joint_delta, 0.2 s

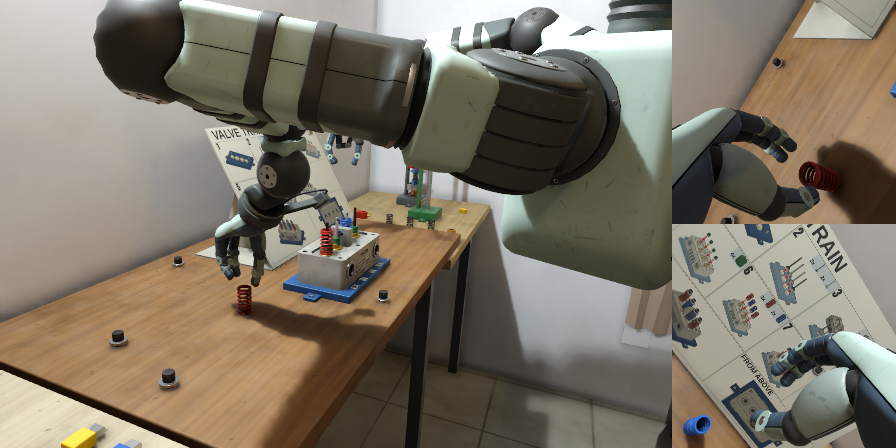R joints 120 23 46 68 31 -23 -59, 662 -152 191, 0 0 -100, 86 52 0, 34, tips 12 16 104, 20 63 105, 5 63 105, -8 34 55. L joints 107 48 64 124 69 35 -6, 476 224 65, 0 0 -100, -98 -20 0, 35, tips 13 -15 105, 20 -63 105, 5 -63 105, -8 -34 56. Torso joints 714. Base. Camera -137 584 350, 72 -64 -27, -66 -75 3

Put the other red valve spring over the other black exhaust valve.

R500500500500500500500499t500500500i500500500m500500500r500500500 L473497485488468530484499t500500500i500499500m500499500r500500500 B500500500
